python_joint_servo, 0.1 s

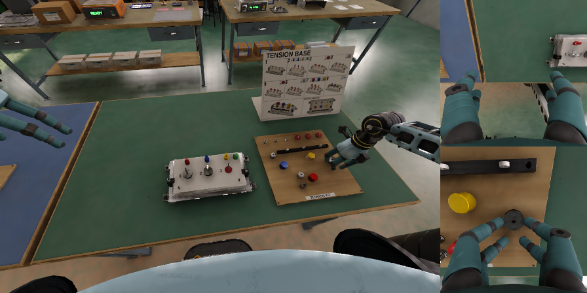R joints 88 92 -110 99 -94 68 -83, 370 -501 23, 0 0 -100, 0 -100 0, 30, tips 19 -23 131, 19 23 131, -19 17 130, -19 -16 130. L joints 108 80 -79 113 -75 115 -54, 378 361 311, 0 0 -100, 0 -100 0, 112, tips 19 66 131, 19 -66 131, -19 -66 131, -19 66 131. Torso joints 688. Base. Camera 124 -10 570, 57 -8 -81, -13 -99 0
right.servo_j([1.534, 1.609, -1.917, 1.732, -1.632, 1.191, -1.441])
right.gripper.move(0.030)
right.move_thumb(0.019, -0.023, 0.131)
right.move_index(0.019, 0.023, 0.131)
right.move_middle(-0.019, 0.017, 0.130)
right.move_ring(-0.019, -0.016, 0.130)
left.servo_j([1.882, 1.391, -1.375, 1.964, -1.310, 2.008, -0.934])
left.gripper.move(0.112)
left.move_thumb(0.019, 0.066, 0.131)
left.move_index(0.019, -0.066, 0.131)
left.move_middle(-0.019, -0.066, 0.131)
left.move_ring(-0.019, 0.066, 0.131)
torso.move(0.688)
base.move(0.000, 0.000, 0.000)

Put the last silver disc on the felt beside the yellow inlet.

right.servo_j([1.540, 1.614, -1.909, 1.744, -1.634, 1.207, -1.434])
right.gripper.move(0.015)
right.move_thumb(0.019, -0.019, 0.130)
right.move_index(0.019, 0.017, 0.130)
